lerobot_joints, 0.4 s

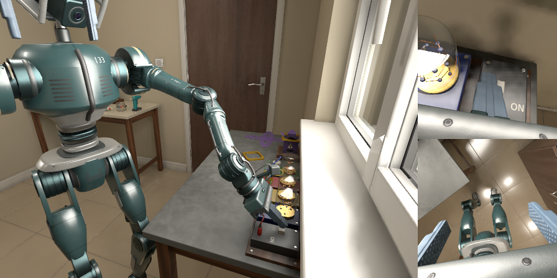R joints 152 22 -122 84 -35 98 -132, 399 -118 543, 0 0 -100, 0 -100 0, 110. L joints 72 21 -104 52 36 -48 87, 701 244 63, 66 27 -70, 38 -92 0, 0. Torso joints 445. Base. Camera 897 -258 508, -64 68 -36, 73 68 -1
{"right_j1.pos": 152.4, "right_j2.pos": 22.4, "right_j3.pos": -121.6, "right_j4.pos": 83.8, "right_j5.pos": -35.2, "right_j6.pos": 97.7, "right_j7.pos": -131.6, "right_grip.pos": 100, "left_j1.pos": 71.9, "left_j2.pos": 20.6, "left_j3.pos": -104.1, "left_j4.pos": 52.0, "left_j5.pos": 36.2, "left_j6.pos": -48.4, "left_j7.pos": 87.1, "left_grip.pos": 0, "t1.pos": 445.1, "forward.pos": 0.0, "left.pos": 0.0, "turn_left.pos": 0.0}

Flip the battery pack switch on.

{"right_j1.pos": 152.3, "right_j2.pos": 22.4, "right_j3.pos": -121.7, "right_j4.pos": 83.8, "right_j5.pos": -35.3, "right_j6.pos": 97.6, "right_j7.pos": -131.7, "right_grip.pos": 100, "left_j1.pos": 72.1, "left_j2.pos": 16.6, "left_j3.pos": -105.4, "left_j4.pos": 47.5, "left_j5.pos": 38.3, "left_j6.pos": -47.7, "left_j7.pos": 86.6, "left_grip.pos": 0, "t1.pos": 445.5, "forward.pos": 0.0, "left.pos": 0.0, "turn_left.pos": 0.0}
